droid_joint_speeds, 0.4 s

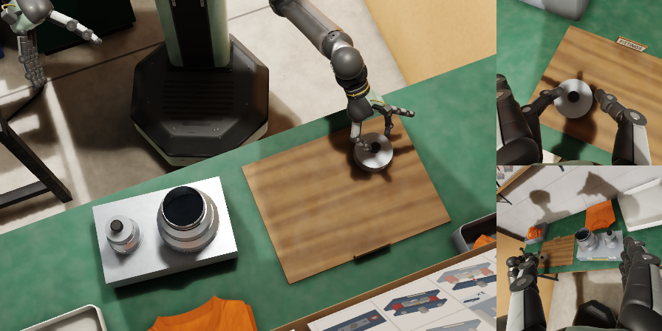R joints 88 72 -42 140 -68 4 -119, 482 -158 498, 66 57 -50, 44 -82 -36, 126, tips 0 -75 145, 23 74 147, 0 74 147, -23 74 147. L joints -1 8 32 121 -12 -84 114, 491 534 133, 49 42 -76, 65 -76 1, 48, tips 0 34 145, 23 -103 129, 0 -32 147, -23 -99 132. Torso joints 787. Base. Camera 1100 238 1642, -33 -2 -94, -3 100 -1

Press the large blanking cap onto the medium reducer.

[0.00, 0.00, 0.00, 0.00, 0.00, 0.00, 0.00, 0.00, 0.000, 0.000, 0.000, 0.000, 0.000, 0.000, 0.000, 0.000, 0.000, 0.000, 0.000, 0.000, -0.08, 0.01, 0.01, -0.03, 0.04, 0.09, 0.02, 0.62, 0.000, 0.000, 0.000, 0.000, 0.000, 0.000, 0.000, 0.000, 0.000, 0.000, -0.003, -0.005, 0.000, 0.000, 0.000, 0.000]
